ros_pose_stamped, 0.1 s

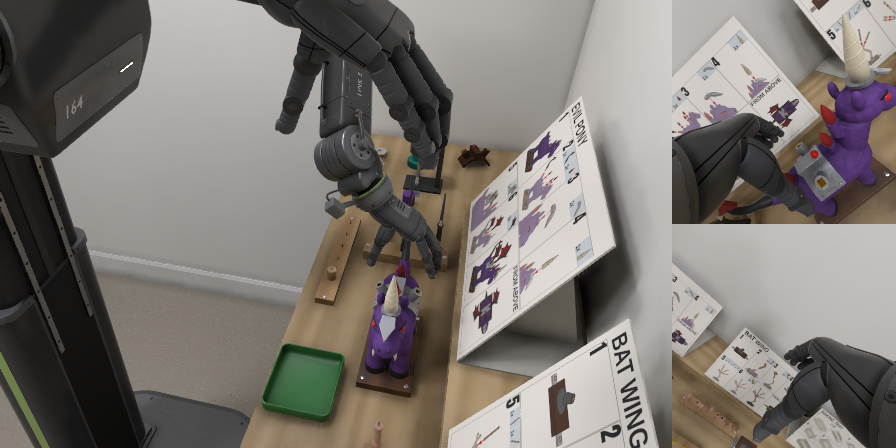R 490 -242 603, 0 0 -100, 100 0 0, 81, tips 13 -10 103, 18 89 104, 3 90 105, -11 90 102, -24 88 86. L 506 101 182, 4 -7 -100, -100 5 -5, 81, tips 12 9 104, 17 -88 105, 3 -88 106, -10 -87 103, -24 -84 88. Base. Camera 555 -587 796, -17 77 -62, 97 23 2
right_pose: {position: {x: 0.4899, y: -0.2422, z: 0.6029}, orientation: {x: -0.707, y: -0.707, z: 0.001, w: 0.001}}
right_gripper: {position: 0.0806}
right_thumb: {thumb_x: 0.0125, thumb_y: -0.0104, thumb_z: 0.1033}
right_index: {index_x: 0.0178, index_y: 0.0890, index_z: 0.1043}
right_middle: {middle_x: 0.0033, middle_y: 0.0896, middle_z: 0.1053}
right_ring: {ring_x: -0.0105, ring_y: 0.0899, ring_z: 0.1022}
right_little: {little_x: -0.0237, little_y: 0.0878, little_z: 0.0858}
left_pose: {position: {x: 0.5060, y: 0.1009, z: 0.1824}, orientation: {x: 0.687, y: -0.725, z: 0.039, w: 0.008}}
left_gripper: {position: 0.0806}
left_thumb: {thumb_x: 0.0124, thumb_y: 0.0095, thumb_z: 0.1035}
left_index: {index_x: 0.0173, index_y: -0.0875, index_z: 0.1047}
left_middle: {middle_x: 0.0033, middle_y: -0.0875, middle_z: 0.1057}
left_ring: {ring_x: -0.0102, ring_y: -0.0873, ring_z: 0.1029}
left_little: {little_x: -0.0241, little_y: -0.0835, little_z: 0.0881}
base: {forward: 0.0000, left: 0.0000, turn_left: 0.000}

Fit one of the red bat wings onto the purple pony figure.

right_pose: {position: {x: 0.4900, y: -0.2424, z: 0.6028}, orientation: {x: -0.707, y: -0.707, z: 0.001, w: 0.001}}
left_pose: {position: {x: 0.5063, y: 0.1065, z: 0.1998}, orientation: {x: 0.687, y: -0.725, z: 0.039, w: 0.008}}
left_gripper: {position: 0.0615}
left_thumb: {thumb_x: 0.0124, thumb_y: -0.0045, thumb_z: 0.1045}
left_index: {index_x: 0.0173, index_y: -0.0755, index_z: 0.1057}
left_middle: {middle_x: 0.0033, middle_y: -0.0765, middle_z: 0.1057}
left_ring: {ring_x: -0.0102, ring_y: -0.0773, ring_z: 0.1019}
left_little: {little_x: -0.0231, little_y: -0.0765, little_z: 0.0911}
